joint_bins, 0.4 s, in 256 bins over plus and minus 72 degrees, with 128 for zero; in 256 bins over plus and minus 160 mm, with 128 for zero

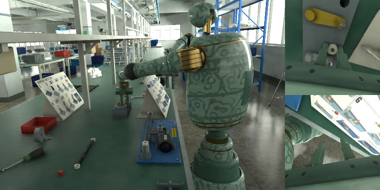R joints 116 31 -110 129 120 -85 45, 346 -98 180, 0 1 -100, 96 -27 -1, 41. L joints 86 9 -91 53 111 -97 14, 595 82 70, 0 1 -100, -87 -50 0, 25. Torso joints 318. Base. Camera -345 1198 500, 56 -79 -25, -82 -57 -4

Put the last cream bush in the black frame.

128 128 128 128 128 128 128 95 131 129 129 130 131 125 131 0 128 128 128 128
